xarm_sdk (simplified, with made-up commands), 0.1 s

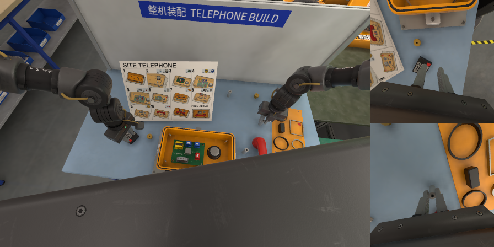R 411 -459 844, 0 0 -100, -53 -85 0, 16. L 400 181 933, 0 0 -100, -84 55 0, 28. Base. Camera 112 -11 1557, 44 -8 -90, -17 -99 0
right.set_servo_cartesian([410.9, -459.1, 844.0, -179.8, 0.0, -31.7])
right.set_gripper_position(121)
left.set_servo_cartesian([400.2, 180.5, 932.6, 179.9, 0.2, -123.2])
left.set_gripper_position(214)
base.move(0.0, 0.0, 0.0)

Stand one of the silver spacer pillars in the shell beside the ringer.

right.set_servo_cartesian([412.4, -451.4, 878.8, -179.8, 0.0, -33.7])
right.set_gripper_position(59)
left.set_servo_cartesian([400.1, 180.5, 932.7, 179.9, 0.2, -123.2])
